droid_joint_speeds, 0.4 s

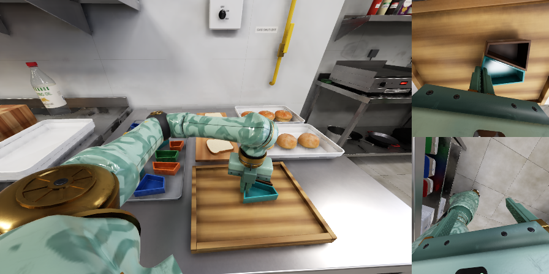R joints 170 72 -129 128 -104 125 -172, 348 -329 1088, 0 0 -100, -1 -100 0, 110. L joints 85 51 -71 121 127 -123 -33, 438 212 915, 1 -2 -100, 59 -81 2, 3. Torso joints 249. Base. Head 50 34. Camera 161 68 1303, 53 64 -56, 77 -64 0

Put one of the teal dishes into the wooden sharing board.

[0.00, 0.00, 0.00, 0.00, 0.00, 0.00, 0.00, 0.00, 0.00, 0.00, 0.00, 0.00, -0.01, 0.00, 0.00, 0.83, 0.000, 0.000, 0.000, 0.000, 0.00, 0.00]
